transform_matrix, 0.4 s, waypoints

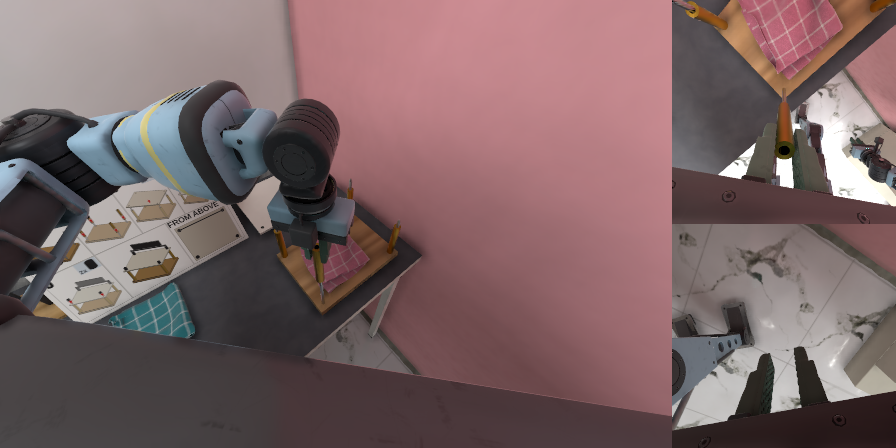R 65 -316 502, 0 -1 -100, -1 -100 1, 22. L 365 74 1041, -1 -1 -100, -15 -99 1, 17. Base. Head 8 50. Camera 144 11 1389, 64 9 -77, 14 -99 0
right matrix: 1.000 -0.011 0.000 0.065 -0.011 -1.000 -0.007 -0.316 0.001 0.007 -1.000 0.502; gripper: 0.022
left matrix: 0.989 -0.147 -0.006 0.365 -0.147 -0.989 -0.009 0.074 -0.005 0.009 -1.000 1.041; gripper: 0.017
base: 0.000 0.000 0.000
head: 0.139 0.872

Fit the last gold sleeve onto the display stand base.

right matrix: 1.000 -0.011 0.000 0.064 -0.011 -1.000 -0.007 -0.316 0.000 0.007 -1.000 0.502
left matrix: 0.989 -0.147 -0.007 0.364 -0.147 -0.989 -0.006 0.074 -0.006 0.007 -1.000 0.980; gripper: 0.000
head: 0.139 0.870
